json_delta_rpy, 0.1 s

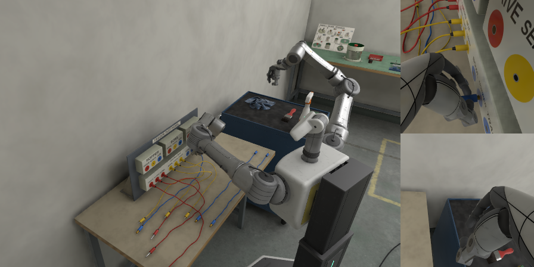R 594 -354 463, 5 16 -98, 96 -29 0, 9, tips 17 32 122, 18 69 124, 6 47 80, -10 43 72. L 742 90 80, 61 -3 -79, 40 -85 34, 0, tips 18 -39 122, 22 -62 122, 7 -49 69, -11 -46 61. Base. Camera -469 951 1171, 67 -50 -54, -59 -80 1

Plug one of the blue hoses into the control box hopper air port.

{"left": {"position": {"x": 2.2, "y": 0.7, "z": -0.2}, "thumb": {"thumb_x": 1.0, "thumb_y": -4.2, "thumb_z": -3.1}, "index": {"index_x": 1.2, "index_y": 3.0, "index_z": -3.9}, "ring": {"ring_x": 0.0, "ring_y": 0.0, "ring_z": -1.1}}}
